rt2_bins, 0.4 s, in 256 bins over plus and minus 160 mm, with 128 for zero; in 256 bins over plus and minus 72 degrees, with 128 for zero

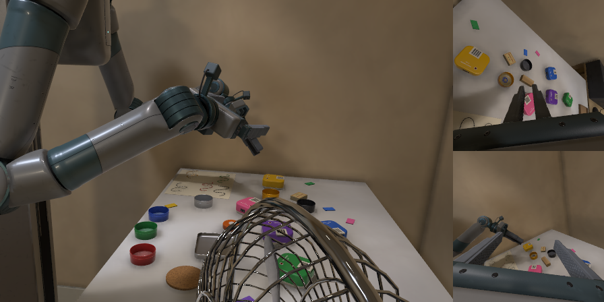R 434 -184 336, 68 72 -15, 62 -67 -40, 128. L 585 99 172, 41 -59 -70, 6 -75 66, 19. Base. Camera 167 -1021 478, 26 93 -26, 97 -26 4

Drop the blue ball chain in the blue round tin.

0 128 128 128 128 128 128 0 155 121 90 172 149 93 217 128 128 128
